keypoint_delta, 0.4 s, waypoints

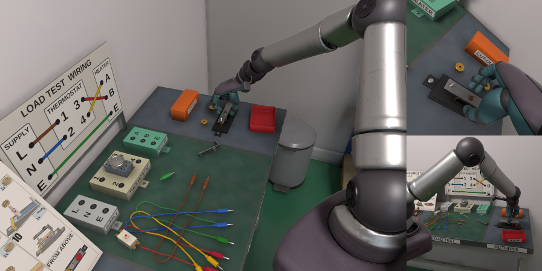R 52 653 847, 0 100 0, -94 0 35, 31, tips 15 24 124, 24 70 125, 6 70 125, -10 40 66, -22 39 60. Camera 696, -3 67 74, 100 4 0

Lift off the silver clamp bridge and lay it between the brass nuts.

R500503500494500502504500498t500504500i500496500m500495500r500500500l500500500
